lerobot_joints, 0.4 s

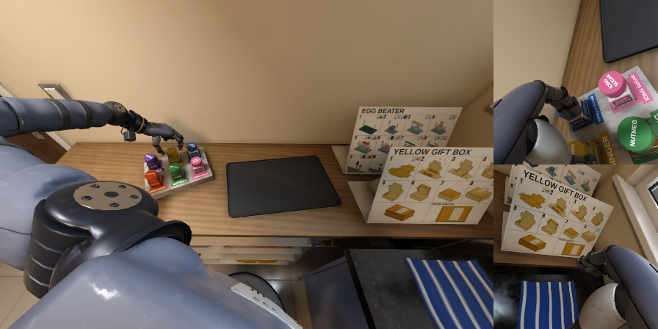R joints 58 105 -32 132 -86 73 -146, 379 -381 370, 0 0 -100, 100 0 0, 96, tips 15 -12 123, 21 106 124, 4 106 125, -13 107 122, -28 104 102. L joints 46 110 -78 96 -37 37 111, 347 575 146, -1 0 -100, -90 43 1, 54, tips 16 -12 125, 24 -81 126, 6 -81 126, -10 -40 64, -22 -39 57. Torso joints 838. Base. Head 34 50. Camera 114 43 635, 53 35 -77, 55 -83 0
{"right_j1.pos": 57.9, "right_j2.pos": 105.1, "right_j3.pos": -32.4, "right_j4.pos": 131.7, "right_j5.pos": -86.3, "right_j6.pos": 72.7, "right_j7.pos": -145.7, "right_grip.pos": 100, "right_thumb_x.pos": 14.9, "right_thumb_y.pos": -12.0, "right_thumb_z.pos": 123.1, "right_index_x.pos": 21.1, "right_index_y.pos": 105.6, "right_index_z.pos": 124.2, "right_middle_x.pos": 3.9, "right_middle_y.pos": 106.3, "right_middle_z.pos": 125.3, "right_ring_x.pos": -12.5, "right_ring_y.pos": 106.7, "right_ring_z.pos": 121.6, "right_little_x.pos": -28.2, "right_little_y.pos": 104.4, "right_little_z.pos": 102.2, "left_j1.pos": 46.1, "left_j2.pos": 109.7, "left_j3.pos": -77.9, "left_j4.pos": 96.0, "left_j5.pos": -37.4, "left_j6.pos": 37.1, "left_j7.pos": 111.3, "left_grip.pos": 56, "left_thumb_x.pos": 15.6, "left_thumb_y.pos": -12.2, "left_thumb_z.pos": 124.5, "left_index_x.pos": 23.6, "left_index_y.pos": -80.8, "left_index_z.pos": 125.7, "left_middle_x.pos": 6.3, "left_middle_y.pos": -80.9, "left_middle_z.pos": 125.8, "left_ring_x.pos": -9.9, "left_ring_y.pos": -39.9, "left_ring_z.pos": 63.8, "left_little_x.pos": -21.7, "left_little_y.pos": -38.8, "left_little_z.pos": 57.3, "t1.pos": 838.3, "forward.pos": 0.0, "left.pos": 0.0, "turn_left.pos": 0.0, "pan.pos": 33.5, "tilt.pos": 50.4}

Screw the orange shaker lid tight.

{"right_j1.pos": 58.0, "right_j2.pos": 105.2, "right_j3.pos": -32.4, "right_j4.pos": 131.7, "right_j5.pos": -86.2, "right_j6.pos": 72.6, "right_j7.pos": -145.8, "right_grip.pos": 100, "right_thumb_x.pos": 14.9, "right_thumb_y.pos": -12.0, "right_thumb_z.pos": 123.1, "right_index_x.pos": 21.1, "right_index_y.pos": 105.6, "right_index_z.pos": 124.2, "right_middle_x.pos": 3.9, "right_middle_y.pos": 106.3, "right_middle_z.pos": 125.3, "right_ring_x.pos": -12.6, "right_ring_y.pos": 106.7, "right_ring_z.pos": 121.6, "right_little_x.pos": -28.2, "right_little_y.pos": 104.3, "right_little_z.pos": 102.2, "left_j1.pos": 28.7, "left_j2.pos": 102.2, "left_j3.pos": -58.6, "left_j4.pos": 96.5, "left_j5.pos": -66.6, "left_j6.pos": 24.1, "left_j7.pos": 158.1, "left_grip.pos": 56, "left_thumb_x.pos": 15.4, "left_thumb_y.pos": -12.5, "left_thumb_z.pos": 124.5, "left_index_x.pos": 23.5, "left_index_y.pos": -81.6, "left_index_z.pos": 125.6, "left_middle_x.pos": 6.4, "left_middle_y.pos": -80.9, "left_middle_z.pos": 125.8, "left_ring_x.pos": -9.9, "left_ring_y.pos": -39.8, "left_ring_z.pos": 66.1, "left_little_x.pos": -20.8, "left_little_y.pos": -38.8, "left_little_z.pos": 59.1, "t1.pos": 838.4, "forward.pos": 0.0, "left.pos": 0.0, "turn_left.pos": 0.0, "pan.pos": 33.5, "tilt.pos": 50.4}
